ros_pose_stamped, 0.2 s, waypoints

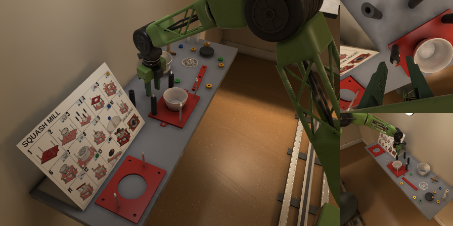R 897 -87 130, 0 0 -100, -10 -100 0, 38. Base. Camera 372 543 855, 40 -57 -72, -81 -58 1
pose: {position: {x: 0.8972, y: -0.0873, z: 0.1297}, orientation: {x: 0.999, y: -0.049, z: -0.002, w: 0.002}}
gripper: {position: 0.0377}
base: {forward: 0.0000, left: 0.0000, turn_left: 0.000}

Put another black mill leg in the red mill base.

pose: {position: {x: 0.9280, y: -0.1132, z: 0.1427}, orientation: {x: 0.998, y: -0.058, z: -0.002, w: 0.002}}
